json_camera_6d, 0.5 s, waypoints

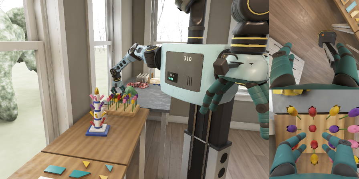R -134 32 1557, 6 82 57, 98 7 -21, 40, tips 19 -28 131, 19 28 131, -19 30 131, -19 -30 131. L 214 59 387, -1 97 26, -53 -23 81, 112, tips 19 66 131, 19 -66 131, -19 -66 131, -19 66 131. Base. Camera 604, 1 -97 -26
{"right": {"position": [-0.134, 0.032, 1.557], "rotation": [0.209, -0.564, 0.799, 0.976, 0.069, -0.207], "gripper": 0.040, "thumb": [0.019, -0.028, 0.131], "index": [0.019, 0.028, 0.131], "middle": [-0.019, 0.030, 0.131], "ring": [-0.019, -0.030, 0.131]}, "left": {"position": [0.214, 0.059, 0.387], "rotation": [-0.845, 0.130, -0.519, -0.535, -0.226, 0.814], "gripper": 0.112, "thumb": [0.019, 0.066, 0.131], "index": [0.019, -0.066, 0.131], "middle": [-0.019, -0.066, 0.131], "ring": [-0.019, 0.066, 0.131]}, "base": [0.000, 0.000, 0.000]}

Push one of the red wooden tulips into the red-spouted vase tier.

{"right": {"position": [-0.136, 0.063, 1.565], "rotation": [0.208, -0.565, 0.799, 0.976, 0.067, -0.207], "gripper": 0.041, "thumb": [0.018, -0.028, 0.131], "index": [0.019, 0.029, 0.131], "middle": [-0.019, 0.030, 0.131], "ring": [-0.019, -0.030, 0.131]}, "left": {"position": [0.214, 0.058, 0.387], "rotation": [-0.845, 0.130, -0.519, -0.535, -0.227, 0.814], "gripper": 0.112, "thumb": [0.019, 0.066, 0.131], "index": [0.019, -0.066, 0.131], "middle": [-0.019, -0.066, 0.131], "ring": [-0.019, 0.066, 0.131]}, "base": [0.000, 0.000, 0.000]}
